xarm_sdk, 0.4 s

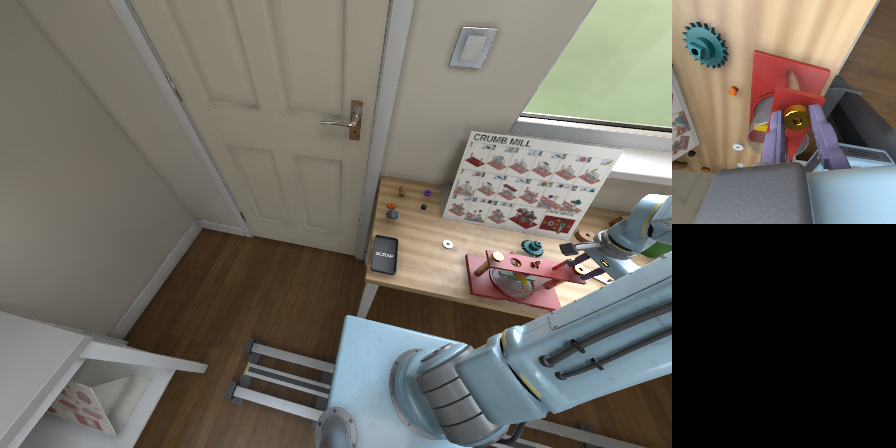R 406 -343 133, 0 -1 -100, -89 -46 0, 26. Base. Camera 12 202 660, 58 14 -80, 23 -97 0
arm.set_servo_cartesian([406.0, -343.2, 133.2, 179.8, -0.4, -62.8])
arm.set_gripper_position(302)
base.move(0.0, 0.0, 0.0)

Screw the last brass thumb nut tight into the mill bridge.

arm.set_servo_cartesian([406.1, -354.4, 131.1, 180.3, 0.0, -116.4])
arm.set_gripper_position(2)
